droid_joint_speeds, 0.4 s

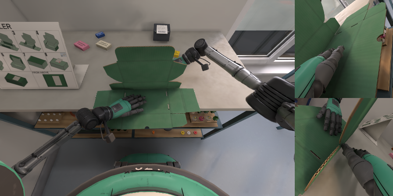R joints 66 29 -63 55 110 -78 -89, 554 -115 789, -4 18 -98, -19 96 19, 31, tips 60 101 75, 26 140 101, 5 153 102, -18 145 98, -40 121 88. L joints -5 45 -27 127 39 -38 -11, 365 86 742, 18 -18 -97, -62 74 -25, 30, tips 56 -104 74, 27 -144 97, 5 -155 101, -17 -145 98, -40 -121 88. Torso joints 230. Base. Head 0 50. Camera 134 1 1266, 53 0 -85, 0 -100 0

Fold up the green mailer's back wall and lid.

[0.02, 0.41, -0.05, 0.18, -0.03, 0.16, 0.25, 0.68, -0.002, 0.005, 0.000, 0.000, 0.000, 0.000, 0.000, 0.000, 0.000, 0.000, 0.000, 0.000, 0.000, 0.000, 0.000, 0.00, 0.00, 0.00, -0.01, 0.01, 0.01, -0.01, 0.84, 0.000, 0.000, 0.000, 0.001, -0.002, -0.003, -0.002, 0.004, 0.002, 0.000, -0.001, -0.003, 0.000, 0.000, 0.000, 0.001, 0.000, 0.000, 0.000, 0.00, 0.00]
